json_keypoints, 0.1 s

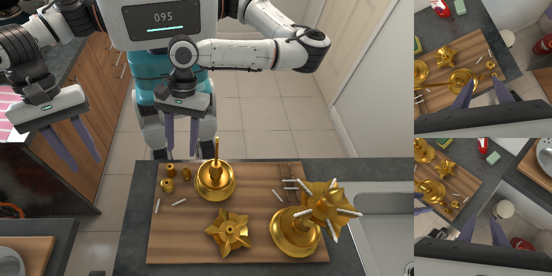R 457 -239 220, 33 9 -94, 28 -96 0, 40. L 423 -13 150, 32 -15 -94, -48 -88 -3, 54. Base. Camera 781 -15 675, -58 12 -81, 21 98 -1
{"right": {"points": [417.1, -250.2, 332.3, 448.2, -210.2, 219.5, 465.2, -267.5, 219.8]}, "left": {"points": [384.7, 4.3, 262.8, 405.3, -45.5, 149.5, 440.6, 19.1, 151.4]}, "base": [0.0, 0.0, 0.000]}

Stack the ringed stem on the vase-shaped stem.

{"right": {"points": [417.3, -250.4, 332.3, 448.4, -210.3, 219.5, 465.4, -267.6, 219.7]}, "left": {"points": [401.1, -27.9, 235.6, 415.2, -80.9, 122.7, 455.7, -19.4, 122.9]}, "base": [-0.2, 0.0, 0.000]}
